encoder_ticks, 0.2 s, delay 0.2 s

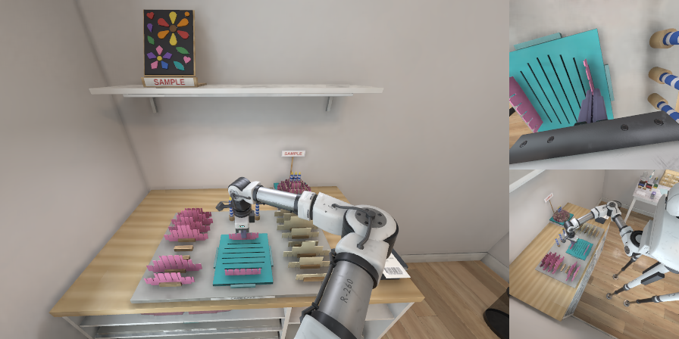R joints 49 98 -96 106 -85 83 -34, 729 22 61, 0 -2 -100, 100 0 0, 1. Torso joints 643. Base. Camera 261 -3 620, 87 -3 -49, -4 -100 0
2610,3167,954,3256,1086,2990,1662,1,643,0,0,2048

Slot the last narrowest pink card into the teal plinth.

2616,3158,950,3256,1082,2980,1657,0,643,0,0,2048
